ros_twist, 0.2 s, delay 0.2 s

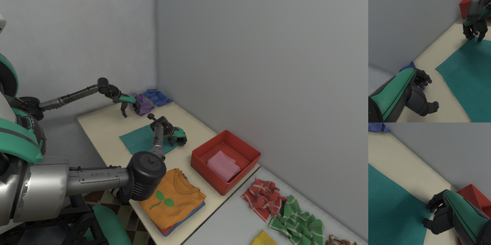R 599 -19 21, 2 0 -100, 100 1 2, 23, tips 15 29 124, 21 67 125, 4 65 125, -12 63 122, -27 65 109. L 493 246 98, 1 0 -100, -100 10 -1, 51, tips 14 -14 124, 21 -80 125, 4 -81 125, -13 -81 121, -28 -83 110. Base. Camera 166 -516 707, 54 55 -63, 76 -65 8

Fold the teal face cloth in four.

right_twist: {linear: {x: -0.051, y: 0.004, z: 0.034}, angular: {x: 0.00, y: 0.01, z: 0.09}}
right_gripper: {position: 0.038}
right_thumb: {thumb_x: -0.001, thumb_y: -0.020, thumb_z: 0.000}
right_index: {index_x: 0.000, index_y: 0.016, index_z: 0.000}
right_middle: {middle_x: 0.000, middle_y: 0.016, middle_z: 0.000}
right_ring: {ring_x: 0.000, ring_y: 0.015, ring_z: 0.000}
right_little: {little_x: 0.000, little_y: 0.015, little_z: 0.000}
left_twist: {linear: {x: 0.022, y: -0.047, z: -0.037}, angular: {x: 0.00, y: 0.00, z: 0.00}}
left_gripper: {position: 0.052}
left_thumb: {thumb_x: 0.000, thumb_y: 0.000, thumb_z: 0.000}
left_index: {index_x: 0.000, index_y: 0.000, index_z: 0.000}
left_middle: {middle_x: 0.000, middle_y: 0.000, middle_z: 0.000}
left_ring: {ring_x: 0.000, ring_y: 0.000, ring_z: 0.000}
left_little: {little_x: 0.000, little_y: 0.000, little_z: 0.000}
cmd_vel: {linear: {x: 0.000, y: 0.000}, angular: {z: 0.00}}
